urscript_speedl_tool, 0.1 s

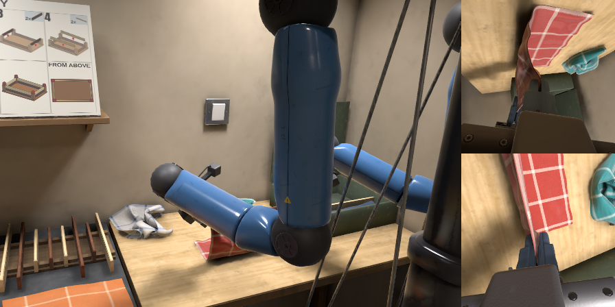R 181 435 1013, -31 92 22, -40 -34 85, 6. L -11 425 915, 47 65 59, -55 -31 78, 2. Base. Camera 549, 1 26 97, 100 -5 0

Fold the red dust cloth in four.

speedl(in_tool([-0.009, -0.111, 0.044, 0.19, 0.02, 0.05]), a=5) # right
rq_move(255) # right
speedl(in_tool([0.046, -0.112, 0.026, 0.21, 0.11, -0.04]), a=5) # left
rq_move(255) # left
set_base([0.000, 0.000, 0.00])
